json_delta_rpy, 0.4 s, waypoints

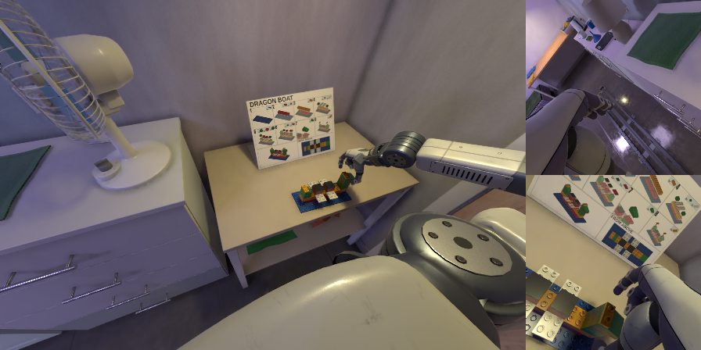R 347 -522 121, 0 0 -100, 97 -26 0, 45, tips 15 6 121, 15 88 123, 7 44 69, -10 40 61, -22 40 54. L 323 242 522, -5 4 -100, -45 -89 -2, 96, tips 15 12 123, 21 -106 124, 4 -106 125, -13 -107 122, -28 -104 102. Base. Head -29 48. Camera 119 -39 600, 58 -33 -74, -49 -87 0

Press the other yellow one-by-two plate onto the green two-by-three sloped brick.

{"right": {"position": {"x": -33.2, "y": -33.2, "z": 60.4}, "grip": 0.49, "thumb": {"thumb_x": -0.7, "thumb_y": -2.4, "thumb_z": 1.6}, "index": {"index_x": -0.9, "index_y": 1.5, "index_z": 1.4}, "middle": {"middle_x": 0.0, "middle_y": 0.0, "middle_z": 4.7}, "ring": {"ring_x": 0.0, "ring_y": 0.0, "ring_z": 2.5}, "little": {"little_x": 1.3, "little_y": -1.4, "little_z": 4.9}}, "left": {"position": {"x": -0.2, "y": 0.0, "z": -0.2}}, "head": {"pan": 0.1, "tilt": 0.0}}
